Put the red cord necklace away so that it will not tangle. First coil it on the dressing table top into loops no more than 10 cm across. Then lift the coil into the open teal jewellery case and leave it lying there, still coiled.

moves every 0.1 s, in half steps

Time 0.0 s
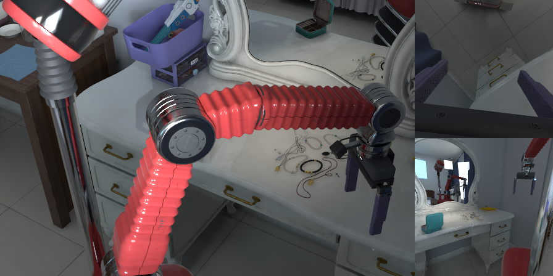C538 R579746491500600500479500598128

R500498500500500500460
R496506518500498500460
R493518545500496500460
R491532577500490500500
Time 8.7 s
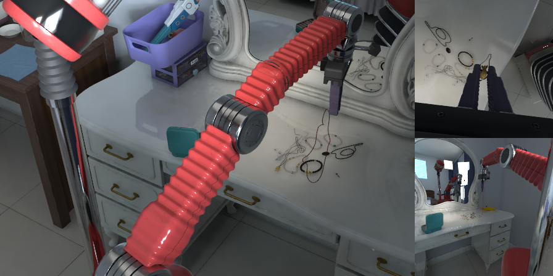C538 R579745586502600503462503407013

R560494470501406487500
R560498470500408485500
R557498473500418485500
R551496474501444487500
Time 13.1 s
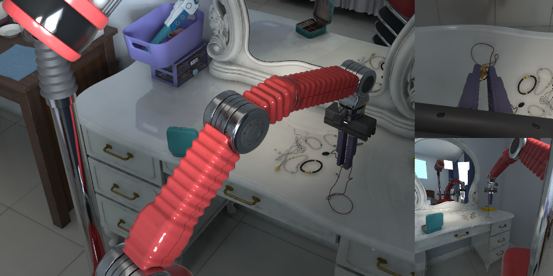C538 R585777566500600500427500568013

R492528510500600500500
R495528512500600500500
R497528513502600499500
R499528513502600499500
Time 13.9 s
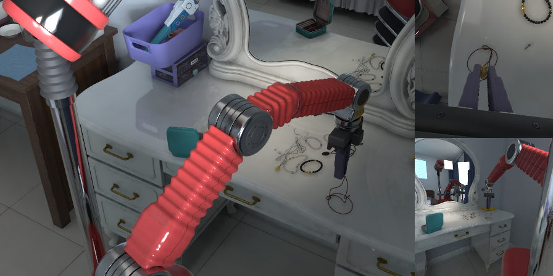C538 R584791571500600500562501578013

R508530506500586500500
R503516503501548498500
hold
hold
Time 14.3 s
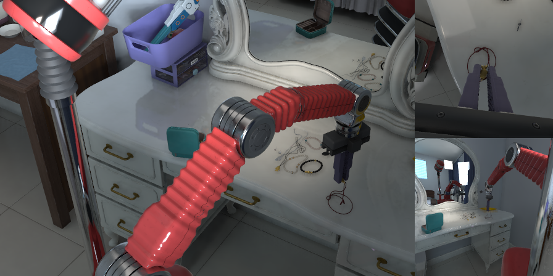C538 R585795572500600500588500548013

hold
R500496500498500501500
hold
hold
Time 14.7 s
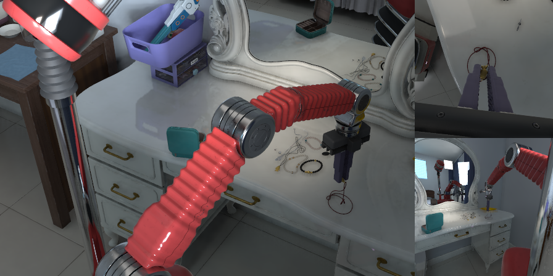C538 R586795572500600499588500548013

hold
R500514500500540500500
R500528500500578500500
R500542500500598500500
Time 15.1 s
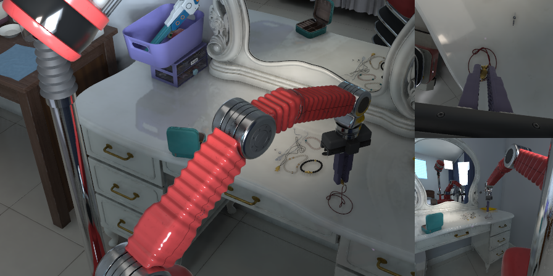C538 R586798572500600499597501525013

R499540502502592499500
R499542504502578499500
R500538506502560499500
R500534508499544498500
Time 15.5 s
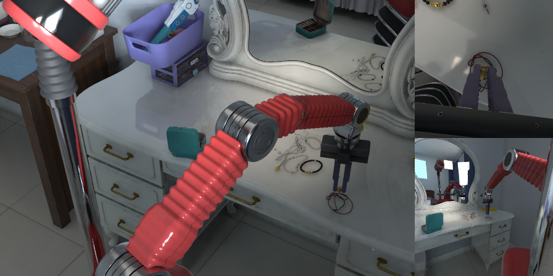C538 R586807572499600500596501470013

R499530511499532498500
R497526511500522500500
R497520513502514499500
R497516513502508499500
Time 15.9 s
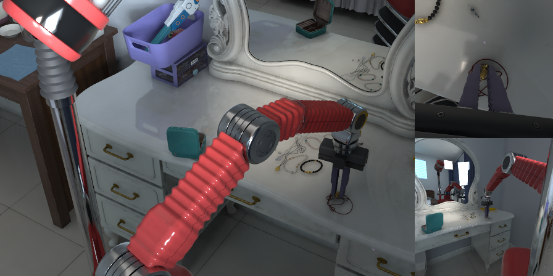C538 R585812574499600500589500455013

R497514511500506500500
R498508507
hold
hold
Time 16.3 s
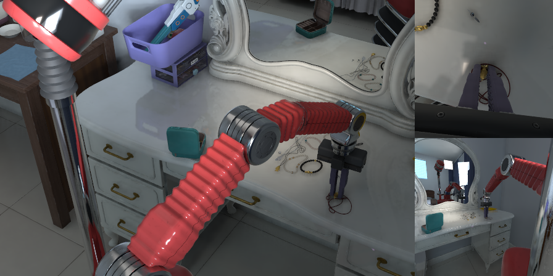C538 R585815576499600500588500452013

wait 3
R500498500500500500510
R500498500500500500509
hold
hold
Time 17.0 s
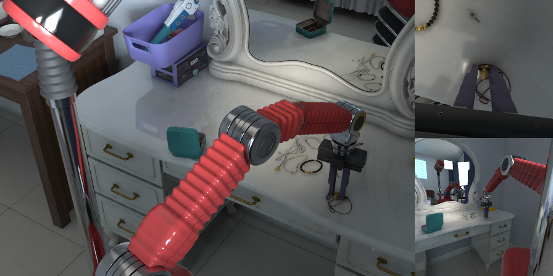C538 R585815576499600500588500452023

hold
hold
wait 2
R499482498500500500514
R499456498
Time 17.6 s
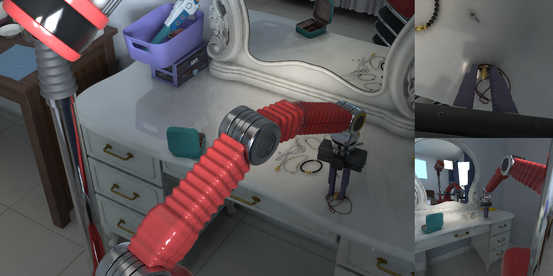C538 R585814576499600500588501452022

R499432488
R497424472
R495430456
R493440450
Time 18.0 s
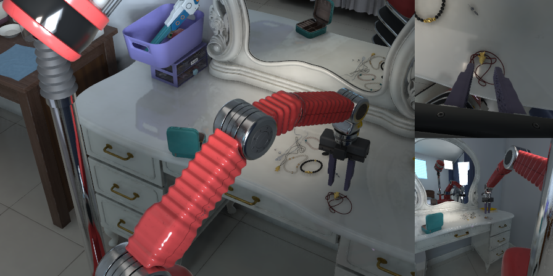C538 R585803573500600500588500452036

R494452452
R496462460
R497476472
R498486486
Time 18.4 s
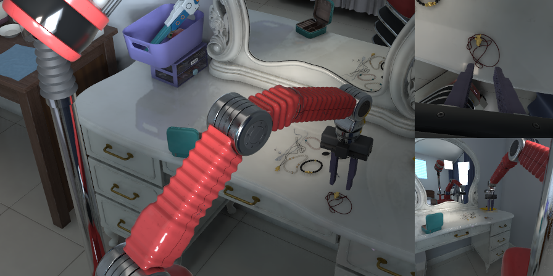C538 R584793563500600500588500452036

hold
hold
hold
R489518513500502500500
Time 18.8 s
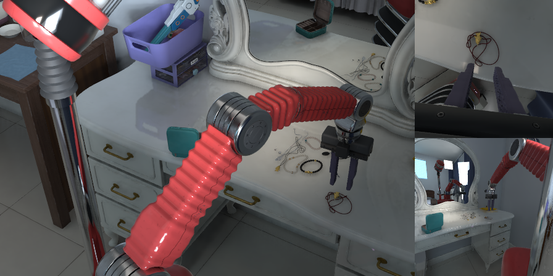C538 R584793563499600500588500452036

R478536526
R470552537500502500500
R472552536500502500500
R478554526500502500500
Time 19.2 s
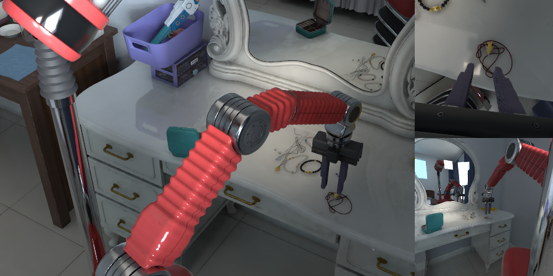C538 R579804570499600500587501450036

R488550518
R494542508
R499532502
R500516500
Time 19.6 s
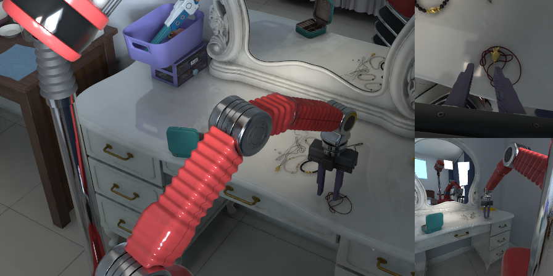C538 R578812571499600500587500450036

hold
hold
R499506498
R499516498
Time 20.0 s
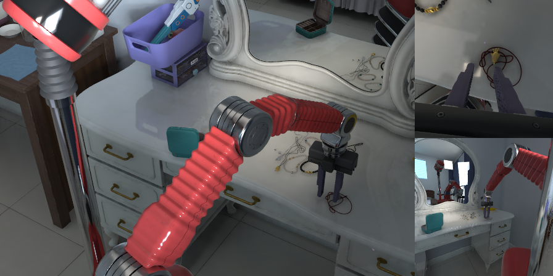C538 R578813571499600500587501450036

R499520498
R500512500
R500508500
R500504500
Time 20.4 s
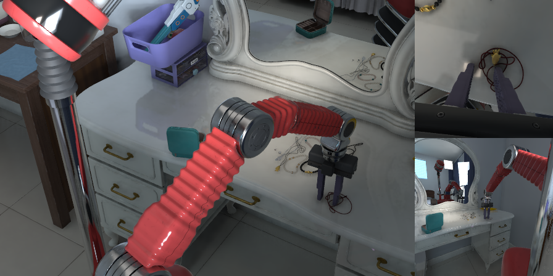C538 R578816571499600500587500450036

hold
hold
R499502498500500500464
hold
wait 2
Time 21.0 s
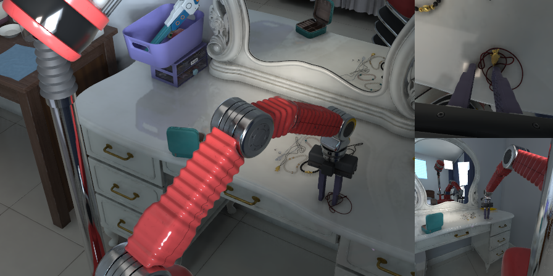C538 R578816571500600500587500450026

hold
hold
hold
hold
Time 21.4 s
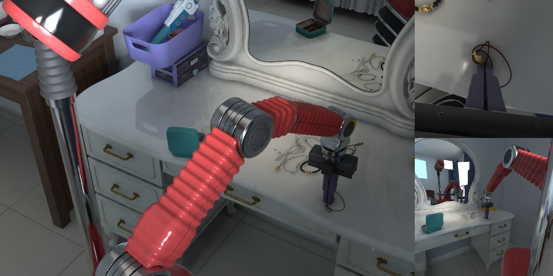C538 R578816571500600500587500450002

R498504501
hold
hold
hold
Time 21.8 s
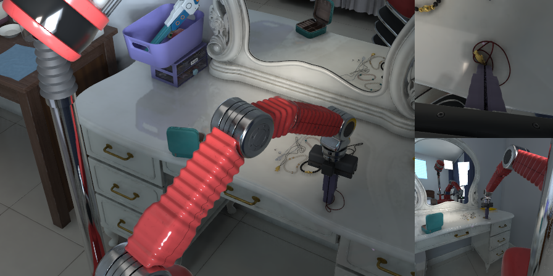C538 R578816571500600500587500450002

hold
R498480499
R498456499
R498424501
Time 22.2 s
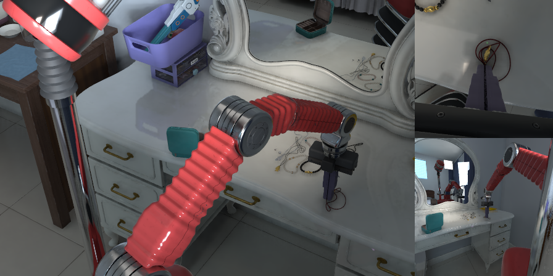C538 R578811571500600500587500450001

R500406500
R500398500
R500402500
R498412501
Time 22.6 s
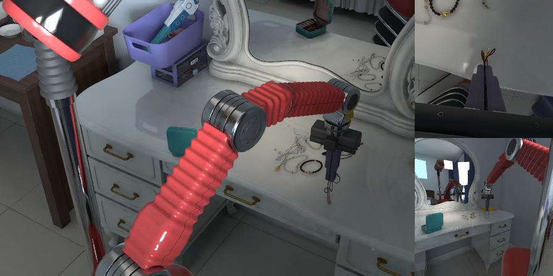C538 R578791571500600500587500450001

R498428501
R499456498
hold
hold
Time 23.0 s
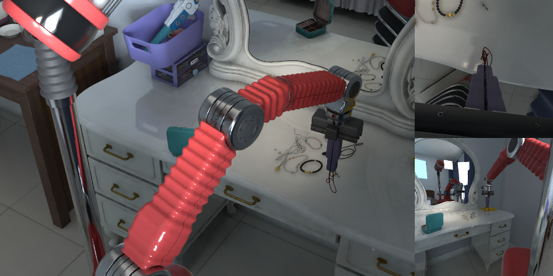C538 R578784571500600500587500450001

hold
hold
hold
hold
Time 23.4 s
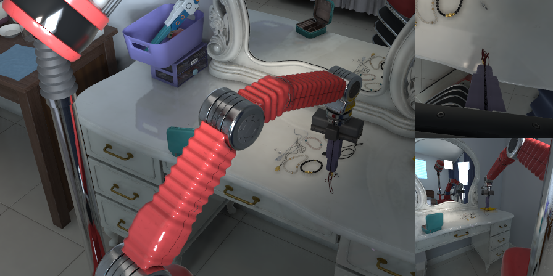C538 R578784571500600500587500450001

hold
hold
hold
hold
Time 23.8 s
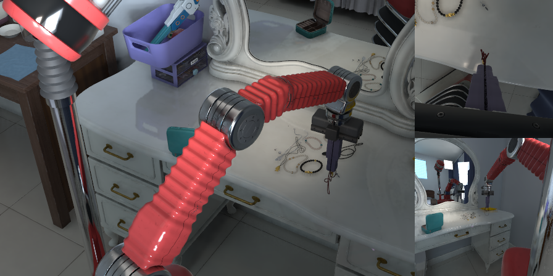C538 R578784571500600500587500450001

hold
hold
hold
hold
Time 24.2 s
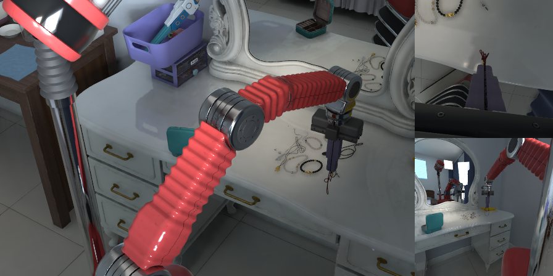C538 R578784571500600500587500450001

hold
hold
hold
hold
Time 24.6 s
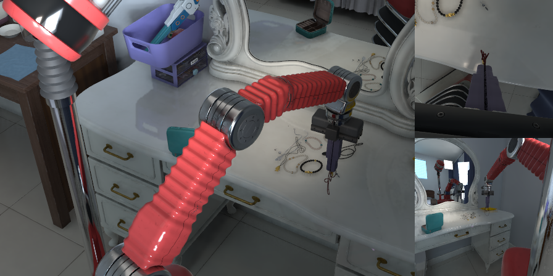C538 R578784571500600500587500450001

hold
hold
hold
hold
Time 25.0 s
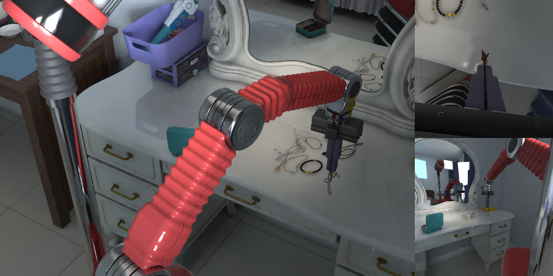C538 R578784571500600500587500450001

hold
R477496516500498500500
R453494535500490500500
R431492553500466500500
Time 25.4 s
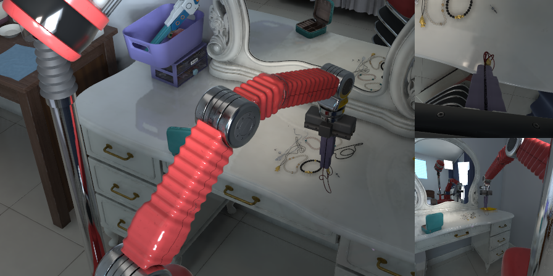C538 R574784574500600500588500452001

R423492560500440500500
R414490566500418500500
R410490567500408500500
R410490567501402502500
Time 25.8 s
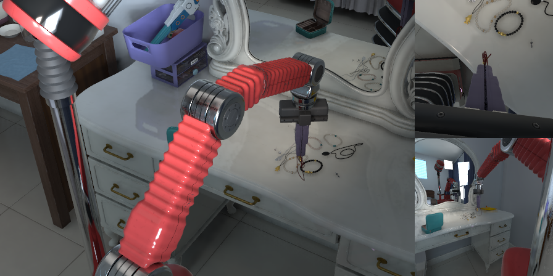C538 R555783588500600499600500509001

R410492567501402502500
R413492568501402502500
R411492569500404500500
R412492567500404500500
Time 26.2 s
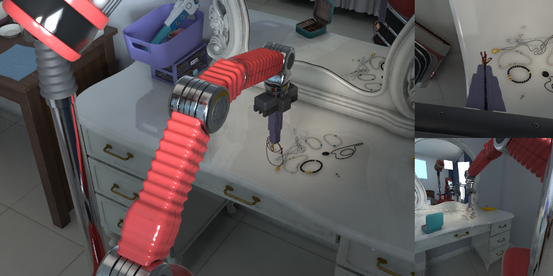C538 R540782600500600499577500563001

R410490567500404500500
R412490567501402502500
R411490569501402502500
R412492567501402502500
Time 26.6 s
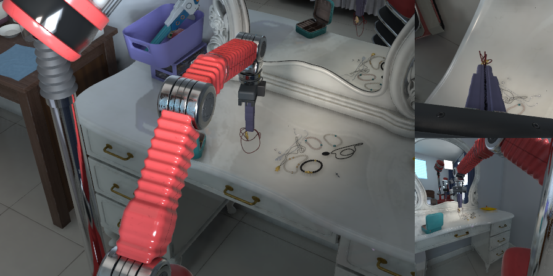C538 R522780614500600500521500598001

R410492567500404500500
R412492565500404500500
R410492565500404500500
R406492558501402502500
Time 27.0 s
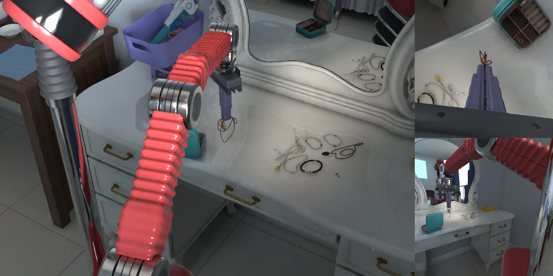C538 R502779628501600500448501586001

R402494551501402502500
R399494541500404500500
R399498531500410500500
R404496521500428500500
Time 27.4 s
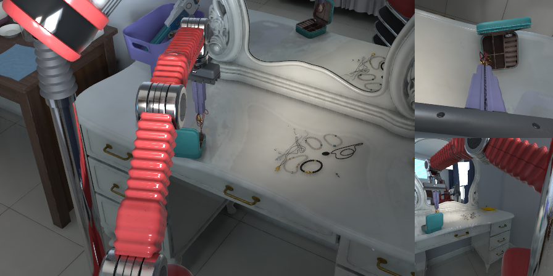C538 R485778635501600500410501543001

R417498514500448500500
R432498510500472500500
R448498505501488502500
R470498504
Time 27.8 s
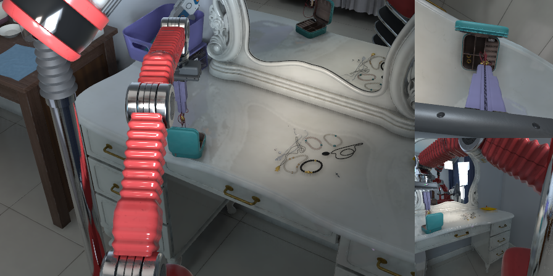C538 R469778638501600500402500519001

hold
hold
hold
hold
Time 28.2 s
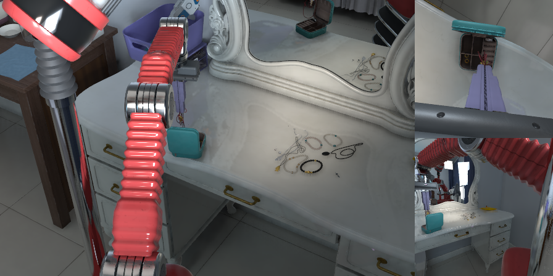C538 R469778638500600500402500520001

hold
hold
hold
hold
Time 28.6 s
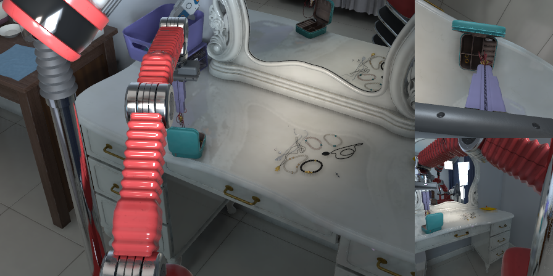C538 R469778638500600500402500520001

hold
hold
hold
hold
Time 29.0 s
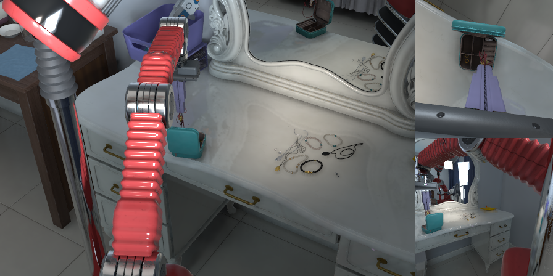C538 R469778638500600500402500520001

R499516498
R499532498
R504546499
R506544500
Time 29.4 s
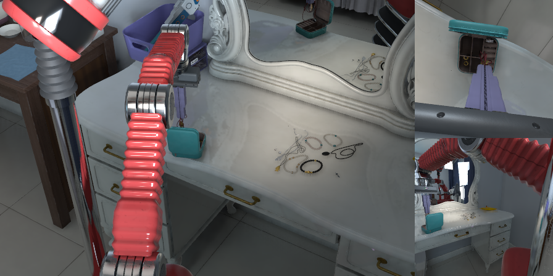C538 R469785638500600500402500520001

R514546496
R517540495
R526540495
R526538495
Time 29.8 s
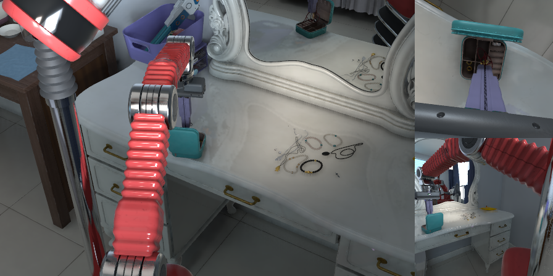C538 R473793637500600500402500520001

R528538495
R526538495
R526540495
R522538496
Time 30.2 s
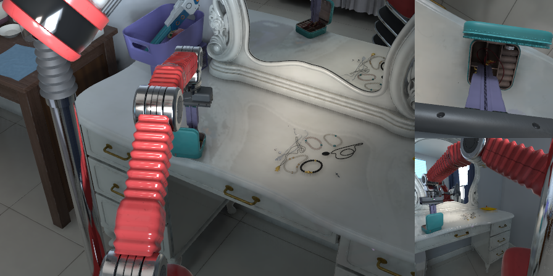C538 R479802636500600500402500520001

R517534495
R514526496
R508514498
hold
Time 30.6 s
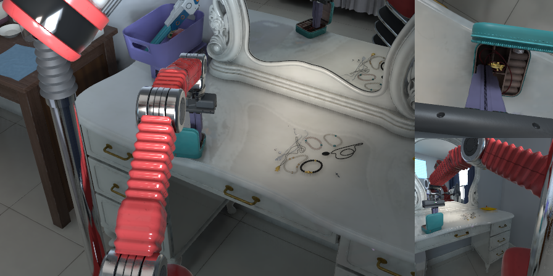C538 R481807635500600500402500520001

hold
hold
hold
R500498500500500500515
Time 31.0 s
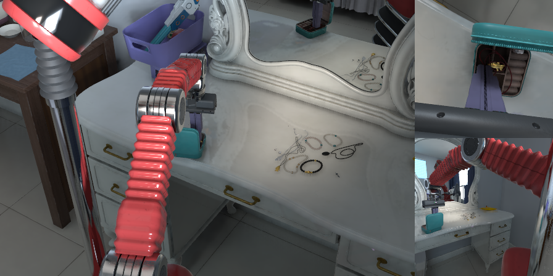C538 R481807635500600500402500520001

hold
hold
hold
hold
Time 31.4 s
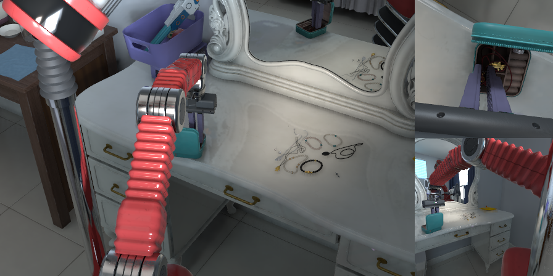C538 R481807635500600500402500520011

hold
hold
hold
R500488500
R500468500
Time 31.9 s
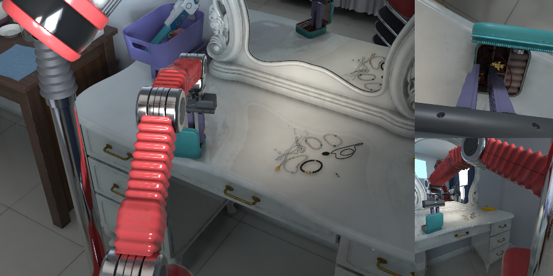C538 R481806635500600500402500520016

R500442500500500500540
R499420502500500500540
R494406510500500500540
R487402520500500500540
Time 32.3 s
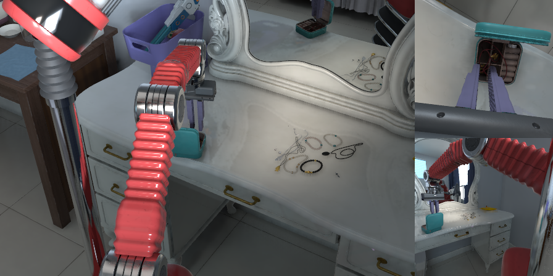C538 R481795636500600500402500520016

R481406530500500500540
R477420537502500499533
R477436537504500499500
R480448532508500498500
